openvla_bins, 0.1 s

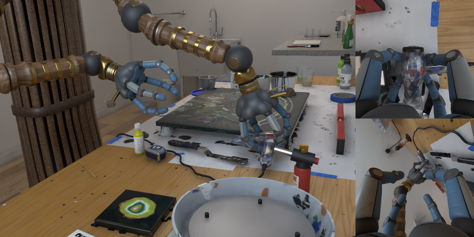R -32 -77 1080, 89 38 -25, 35 -23 91, 82, tips 0 -50 179, 51 0 179, 0 51 179, -51 0 179. L 292 74 1090, 39 89 25, 26 15 -95, 74, tips 0 47 178, 54 -3 178, 6 -47 176, -37 4 177. Camera 479, -5 -95 -31

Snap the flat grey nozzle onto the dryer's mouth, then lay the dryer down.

123 132 116 128 128 128 107 128 128 128 128 128 128 128 128 128 128 128 128 128 133 130 127 128 128 78 128 128 128 128 128 128 128 128 128 128 128 128
